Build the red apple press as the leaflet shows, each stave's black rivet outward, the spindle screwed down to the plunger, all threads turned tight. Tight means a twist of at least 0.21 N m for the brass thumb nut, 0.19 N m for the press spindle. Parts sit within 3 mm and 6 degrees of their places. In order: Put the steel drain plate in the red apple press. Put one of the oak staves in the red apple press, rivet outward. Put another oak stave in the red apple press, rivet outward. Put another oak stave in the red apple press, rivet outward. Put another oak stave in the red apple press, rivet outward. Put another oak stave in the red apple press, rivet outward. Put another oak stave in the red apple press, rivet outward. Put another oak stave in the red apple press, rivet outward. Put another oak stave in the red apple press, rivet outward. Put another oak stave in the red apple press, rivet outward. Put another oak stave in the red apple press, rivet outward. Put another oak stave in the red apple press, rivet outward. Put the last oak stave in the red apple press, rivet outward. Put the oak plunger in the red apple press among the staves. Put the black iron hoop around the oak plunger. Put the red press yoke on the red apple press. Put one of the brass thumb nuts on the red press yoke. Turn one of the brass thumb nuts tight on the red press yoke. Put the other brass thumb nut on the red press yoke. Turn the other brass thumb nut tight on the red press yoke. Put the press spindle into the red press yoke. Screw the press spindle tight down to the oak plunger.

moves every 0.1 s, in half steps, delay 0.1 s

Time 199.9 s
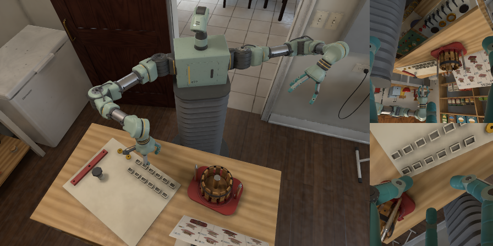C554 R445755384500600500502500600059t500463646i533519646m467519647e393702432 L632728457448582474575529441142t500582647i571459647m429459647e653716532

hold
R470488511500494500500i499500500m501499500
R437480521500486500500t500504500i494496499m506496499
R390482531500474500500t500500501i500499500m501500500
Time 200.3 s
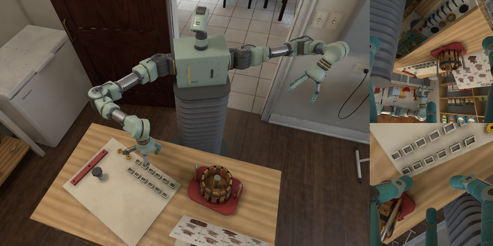C554 R445755384500600500501500600059t500463646i533519646m467519647e393701432 L632728457448582474576529441142t500582647i571459647m429459647e653716532

R357492541500466500500t500506499i493495498m508496498
R334510548500460500500t500499500i502501500m498501500
R325522548500458500500
R324536546500458500500
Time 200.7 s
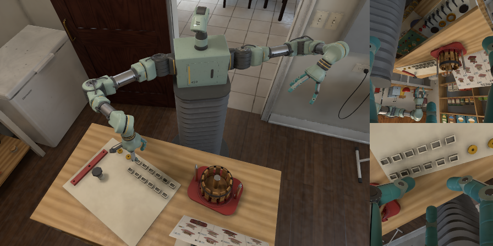C554 R426753389500600500486500599049t500466646i528516645m473516646e383701445 L632728457448582474576529441142t500582647i571459647m429459647e653716532

R325544543500458500500
R328554542500458500500
R330560541500458500500
R334568539500456500500
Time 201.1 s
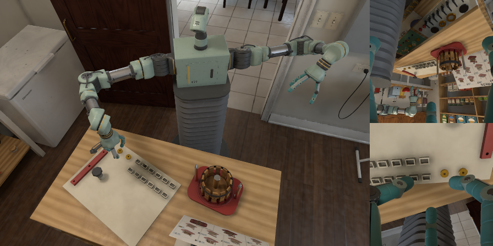C554 R399759396501600500464500593056t500464646i532518646m469518646e373705461 L632728457448582474576529441142t500582647i571459647m429459647e653716532

R336576535500456500500
R340588529499456503500
R345598522499458503500
R357612514499458503500
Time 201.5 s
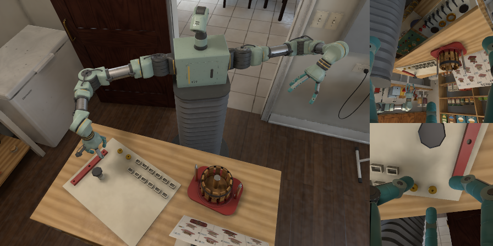C554 R374771401501600500444500583056t500464646i532518646m469518646e369710471 L632728457448582474576529441142t500582647i571459647m429459647e653716532

R370624505498458501500
R397636500498458501500
R421638499498462501500
R453604499
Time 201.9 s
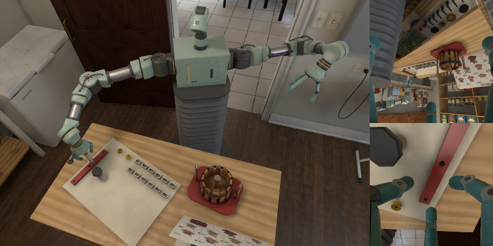C554 R353790402501600501427500568056t500464646i532518646m469518646e371714467 L631728457448582474576529441142t500582647i571459647m429459647e653716532

hold
R492522502497494504500
R499504503
R501498502498498501500
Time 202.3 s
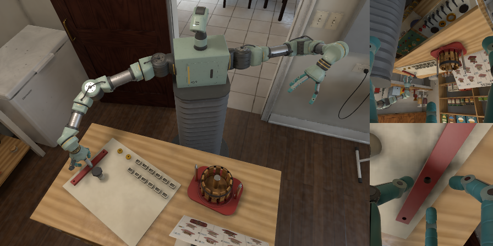C554 R347803401501600501420500560056t500464646i532518646m469518646e373719462 L631728457449582474576529441142t500582647i571459647m429459647e653716532

R501498502
hold
hold
R502516499
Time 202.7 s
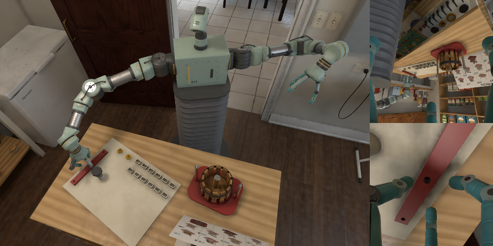C554 R347803402500600500419500559056t500464646i532518646m469518646e373719462 L631728457448582474576529441142t500582647i571459647m429459647e653716532

R502532499
R502546499e513520473
R501548497e516520470
R500536500e512514476
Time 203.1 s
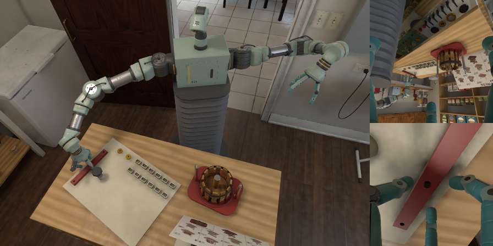C554 R347807401500600500419500559056t500464646i532518646m469518646e374721460 L631728457448582474576529441142t500582647i571459647m429459647e653716532

Re508508485
hold
Rt500503500i497499500m503499500
Rt500511500i491495500m510495500
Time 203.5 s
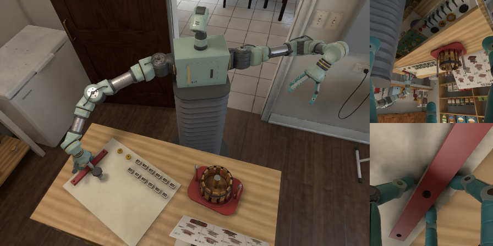C554 R347812401500600500419500559056t500464646i532518646m469518646e375722457 L631728457448582474576529441142t500582647i571459647m429459647e653716532

hold
Rt500502500i497498500m503498500
Rt500507497i492495497m508494496
Rt500514494i484489492m516489492
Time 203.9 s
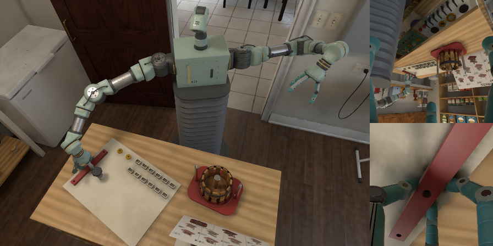C554 R347812401500600500419500559042t500470647i525515646m476515647e375722457 L631728457448582474576529441142t500582647i571459647m429459647e653716532

Rt500519492i479487489m520486489
Ri485488492m515487492
Rt500523491i490486494m510486494
Ri495486496m506486495
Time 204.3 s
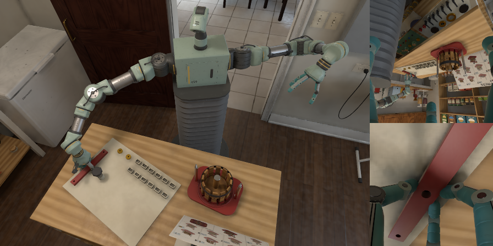C554 R347812401500600500419500559028t500471646i513513642m487513642e375722457 L631728457449582474576529441142t500582647i571459647m429459647e653716532

Rt500522491i496485496m505485495
hold
Rt500521491i496484495m505483494
R503490501i497484495m504483495
R504456500500504500500
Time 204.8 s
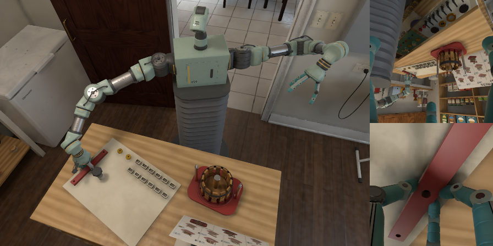C554 R347812401500600500419500559028t500471646i513513643m487513643e375722457 L631728457449582474576529441142t500582647i571459647m429459647e653716532

R512416501500510500500t500522491i498484496m503483495
R531372500500520500500i499484496m502484495
R559346502500528500500i499484496m501483495
R597348501500534500500
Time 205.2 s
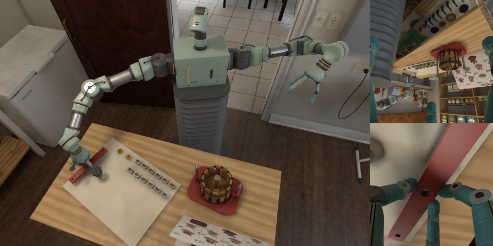C554 R349801400500600500423500563028t500469647i514511643m487512643e373718461 L631728457449582474576529441142t500582647i571459647m429459647e653716532

R625362500501538502500t500524490i500484496m500483496
R648384497501538502500
R663404494500538500500
R673418487500538500500
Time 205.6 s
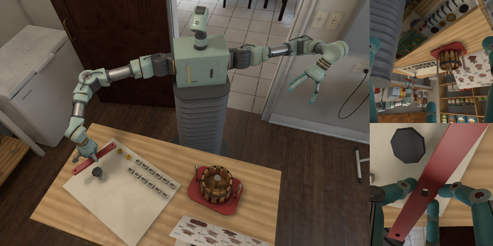C554 R367781400500600500436500577028t500469647i514511643m487511643e370711469 L631728457449582474576529441142t500582647i571459647m429459647e653716532

R676430485500538500500
R680436479500538500500
R681442476499538498500i501484497m499484496
R681444472499538498500
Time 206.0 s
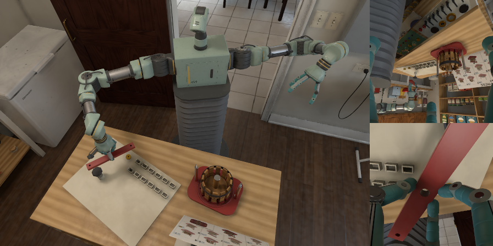C554 R394771397499600500453500588028t500469647i514511643m487511643e371708465 L631728457449582474576529441142t500582647i571459647m429459647e653716532

R680448470499538498500e555472396
R681452467500536500500e567470388
R679454464500536500500e578468384
R680456461499536498500
